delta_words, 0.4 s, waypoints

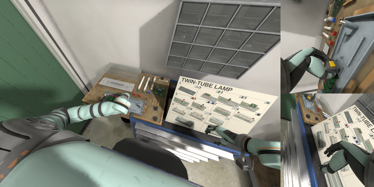R 355 499 113, 0 100 0, -29 0 96, 37, tips 13 15 104, 20 64 106, 5 64 105. L -116 532 355, -41 88 26, -36 11 -93, 31, tips 13 -17 104, 20 -61 105, 5 -61 105. Base. Head 18 52. Camera 1559, 0 79 61, 100 0 0

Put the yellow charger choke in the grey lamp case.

R right 0 cw 1t500500500i500500500m500501500 L right 2 down 1 near 1 tipnear 1 close 15t501484496i499508498m500508497 B500500500 E500500
